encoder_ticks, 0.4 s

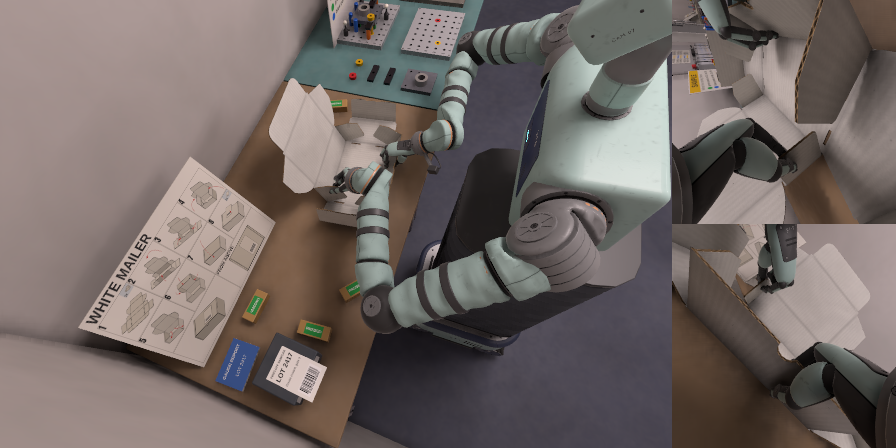R joints 44 43 -79 127 26 -104 122, 384 -88 21, 27 3 -96, 96 9 27, 0, tips 13 34 104, 18 43 105, 2 44 104. L joints 49 38 -60 110 41 -76 6, 502 66 68, 66 32 -67, -25 95 21, 0, tips 13 -36 104, 14 -45 105, 5 -38 53. Torso joints 306. Base. Camera 228 515 896, 25 -38 -89, -93 -34 -12
2553,2539,1147,3498,2343,868,3441,0,13,34,104,18,43,105,2,44,104,2611,2476,1362,3302,2510,1183,2122,0,13,-36,104,14,-45,105,5,-38,53,306,0,0,2048

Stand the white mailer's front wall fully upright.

2591,2542,1202,3475,2529,887,3384,0,19,70,80,15,17,89,4,31,97,2610,2475,1359,3292,2514,1188,2117,0,19,-72,80,22,-9,78,5,-38,53,306,0,0,2048
